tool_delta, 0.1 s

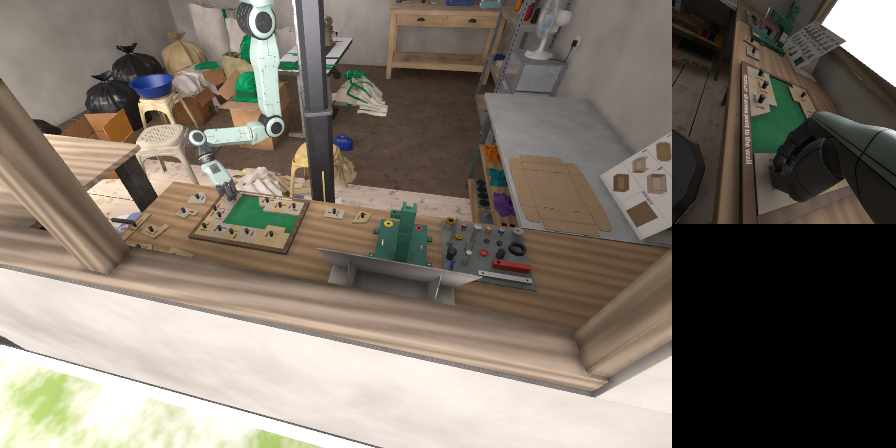R -491 850 1055, 1 100 1, 66 0 -75, 6, tips 19 43 148, 30 69 150, 8 68 149, -13 50 69. Base. Camera 886, -2 70 71, 100 2 0

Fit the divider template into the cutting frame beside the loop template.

R500499502500500500494t499505499i500497499m500497499r500500501 B500500500
